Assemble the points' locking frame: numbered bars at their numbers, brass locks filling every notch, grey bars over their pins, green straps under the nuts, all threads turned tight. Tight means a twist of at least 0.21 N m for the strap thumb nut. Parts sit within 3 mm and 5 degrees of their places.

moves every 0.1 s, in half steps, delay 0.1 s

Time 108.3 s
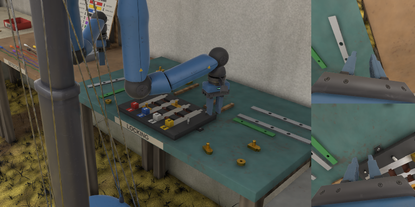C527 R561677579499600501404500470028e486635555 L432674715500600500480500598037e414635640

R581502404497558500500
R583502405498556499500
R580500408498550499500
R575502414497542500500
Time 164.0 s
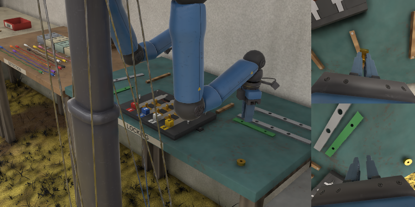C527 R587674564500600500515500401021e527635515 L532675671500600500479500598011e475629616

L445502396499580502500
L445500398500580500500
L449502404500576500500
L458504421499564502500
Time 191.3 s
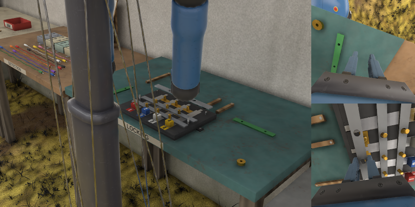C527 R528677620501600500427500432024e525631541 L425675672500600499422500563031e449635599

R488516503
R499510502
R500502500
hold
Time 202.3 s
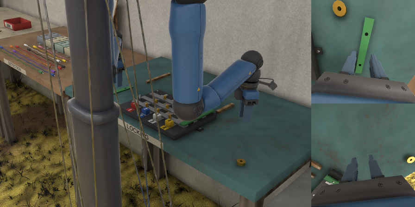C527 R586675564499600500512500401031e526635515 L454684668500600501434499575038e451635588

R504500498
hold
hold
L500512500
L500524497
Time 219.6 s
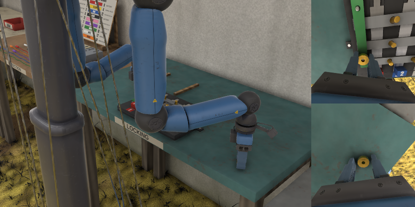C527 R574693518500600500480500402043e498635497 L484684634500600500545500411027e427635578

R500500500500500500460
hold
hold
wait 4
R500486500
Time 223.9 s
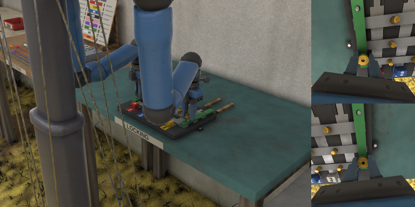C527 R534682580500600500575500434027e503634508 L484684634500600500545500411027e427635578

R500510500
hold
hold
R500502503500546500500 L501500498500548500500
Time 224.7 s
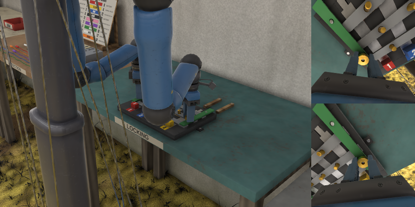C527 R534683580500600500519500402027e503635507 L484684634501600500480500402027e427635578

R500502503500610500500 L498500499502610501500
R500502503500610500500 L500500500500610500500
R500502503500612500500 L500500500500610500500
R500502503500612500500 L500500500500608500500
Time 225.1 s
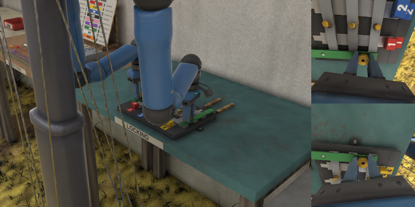C527 R534683580500600500440500420027e503635507 L484684633500600500413500450027e427635578

R500502503500610500500 L499500502500608500500
R500502503500612500500 L499500502500610500500
R500502503500612500500 L499500502502610501500
R500502503500610500500 L500500503502610501500
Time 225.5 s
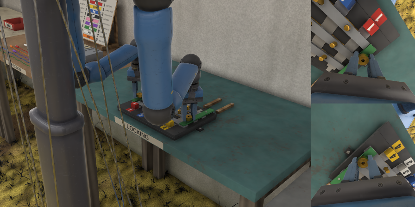C527 R534683580500600500400500493027e503635507 L484684633500600500405500531027e427635578

R500502503502610501500 L500500503502610501500
R500502503502612501500 L500500503502610501500
R500502503500612500500 L502500501502608501500
R500502503500610500500 L502500501502610501500
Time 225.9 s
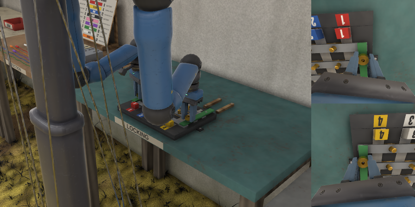C527 R534683580500600500428500569027e503635507 L483684633500600500460500592027e427635578

R500502503502610501500 L502500501502610501500
R502502504500612500500 L502500501502610501500
R502502504500610500500 L502500501502610501500
R502502504501610498500 L503500500502610501500
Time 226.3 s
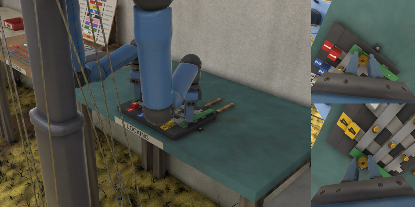C527 R534684580500600500504500600027e503635507 L483684634500600500542500591027e427635578

R502502504501612498500 L503500500500610500500
R502502504501612498500 L503500500500610500500
R500502503501610498500 L503500500500610500500
R500502503501612498500 L503500500500612500500
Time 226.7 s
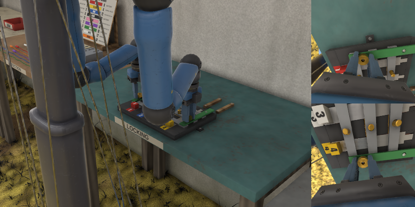C527 R534684580500600500577500564027e503635507 L484684634500600501596500529027e427635578

R500502503501608498500 L503500500500606500500
R500502503501568498500 L501500498500566500500
R500502503501524498500 L501498498500522500500
hold
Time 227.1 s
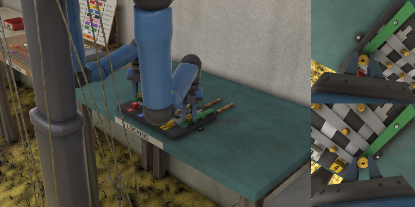C527 R534684580500600500600500508027e503635507 L484684634500600501595500469027e427635578

hold
R500502503501500498510 L501500498500500500510
hold
hold
hold
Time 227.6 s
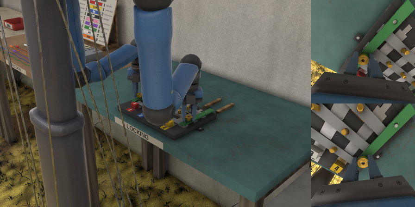C527 R534684580500600500600500507035e503635507 L484684634500600501595500468031e427635578

hold
hold
R500500500500492500500 L498498499500492500500
R500498500500452500500 L498498499500450500500
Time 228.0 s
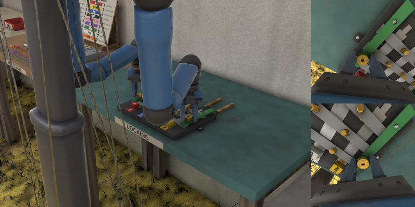C527 R534684581501600500600499508037e503635507 L484684634500600501595500469037e427635578

R500498500500408500500 L498498499500406500500
R500498500500388500500 L500498500500388500500
R500498500500384500500 L500498500498386499500
R500500500500384500500 L500500500498384499500
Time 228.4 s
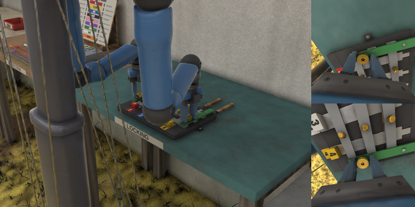C527 R534684581500600500572499570037e503635507 L484684634500600501593500537037e427635578

R500500500500384500500 L500500500500384500500
R500500500500384500500 L500500500500384500500
R500500500500384500500 L500500500500384500500
R500500500498386499500 L500500500500384500500
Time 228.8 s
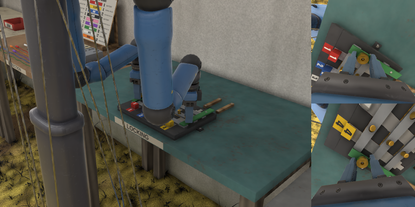C527 R534684581500600501491499600037e503635507 L484684634500600500529500596037e427635578

R500498500498386499500 L500498500500384500500
R500498500500384500500 L500498500500384500500
R500500500500384500500 L500500500500384500500
R498500499500384500500 L500500500498386499500
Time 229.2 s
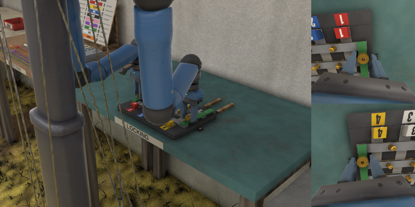C527 R534684581500600500417500556037e503635507 L484684634500600500444499583037e427635578

R498500499500384500500 L500500500500384497500
R501500498500384500500 L498500499500384500500
R500500500498384499500 L498500499500384500500
R500498500498384499500 L500498500500384500500
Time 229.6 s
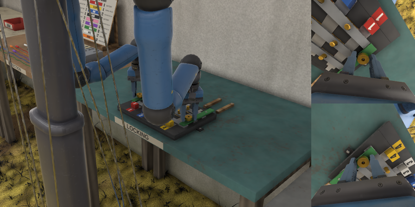C527 R534684580500600500404500470037e503635507 L484684634500600500400500509037e427635578

R500498500500384500500 L500500500500384500500
R500500500500384500500 L500500500500384500500
R500500500500384500500 L500500500500384500500
R500500500500386500500 L500498500501386498500
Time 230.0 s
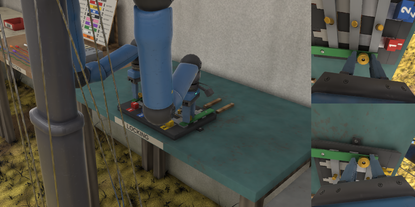C527 R534684581500600500463500407037e503635507 L484684634500600500431500428037e427635578

R500500500500386500500 L500498500501386498500
R500500500500384500500 L500500500500384500500
R500498500500390500463 L500500500500390500463
R500498500500416500500 L500500500500416500500
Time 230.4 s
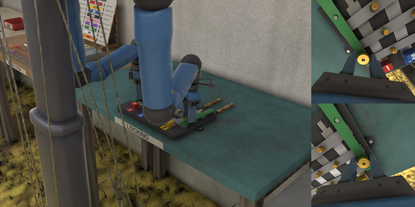C527 R534684581500600500548500412037e503635507 L484684634500600500511500401037e427635578

R500500500500446500500 L500500500500446500500
R498500499500474500500 L500500500500474500500
hold
hold
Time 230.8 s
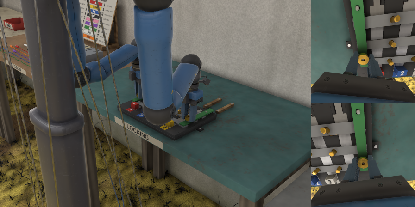C527 R534684580500600500575500434027e503635507 L484684634500600500545500411028e428635578

hold
hold
R499500502500548500500 L500500500500548500500
R499500502500594500500 L500500500500594500500
R499500502500610500500 L500500500500608500500
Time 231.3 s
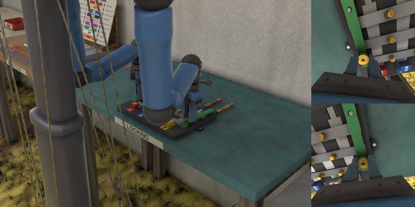C527 R534684580500600500557500418027e503634507 L484684634500600500521500402027e428635578

R499500502500612500500 L500500500500608500500
R498500503501612498500 L500500500500610500500
R498500503501612498500 L500500500500610500500
R498500503502610501500 L500500500500608500500
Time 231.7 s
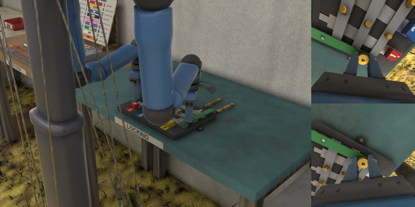C527 R534684580501600500477500403027e503635507 L484684634500600500441500419027e427635578

R498500503502612501500 L500500500500610500500
R499500504500612500500 L500500500500610500500
R499500504502612501500 L502500501500610500500
R499500504503612500500 L502500501500610500500
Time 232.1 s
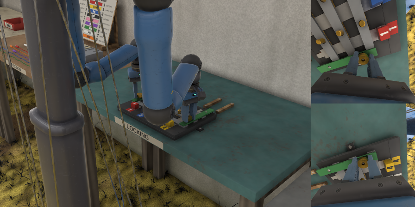C527 R534684580500600499412500452027e503635507 L484684633500600500401500490027e427635578

R501500506501612498500 L502500501500610500500
R501500506501612498500 L502500501500608500500
R501500506501612498500 L502500501502610501500
R501500506501612498500 L502500501502610501500
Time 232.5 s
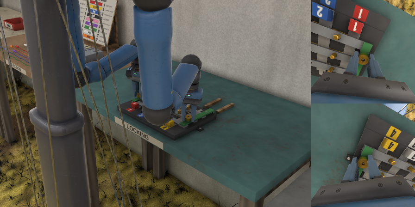C527 R534684580500600499406500533027e503635507 L484684633500600500426500567027e427635578

R501500506501612498500 L502500501500610500500
R501500506501612498500 L502500501500610500500
R503500505501612498500 L502500501502610501500
R502500504501612498500 L503500500500608500500
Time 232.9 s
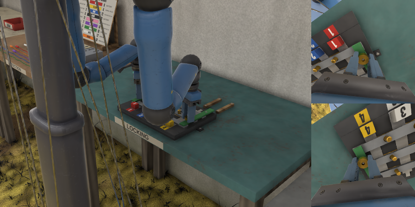C527 R534684580500600500462500592027e503635507 L483684634500600500501500600027e427635578

R502500504501612498500 L503500500500610500500
R503500502500612500500 L503500500500610500500
R503500502500612500500 L503500500500610500500
R503500502500612500500 L503500500500610500500
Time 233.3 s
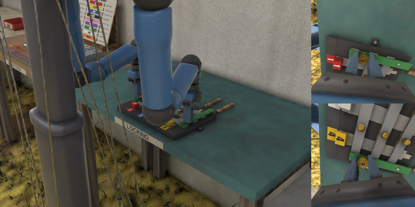C527 R534684580500600500543500590027e503635507 L484684634500600500575500566027e427635578

R503500502500612500500 L501500498500610500500
R502500501500614500500 L501500498500612500500
R502500501500610500500 L501500498500606500500
R502500501500568500500 L501500498500566500500
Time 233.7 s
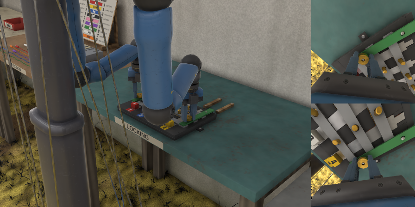C527 R534684580500600500596500526027e503635507 L484684634500600500599500487027e427635578

R502500501500524500500 L501500498500524500500
hold
hold
R500500500500498500510 L501500498500498500510
hold
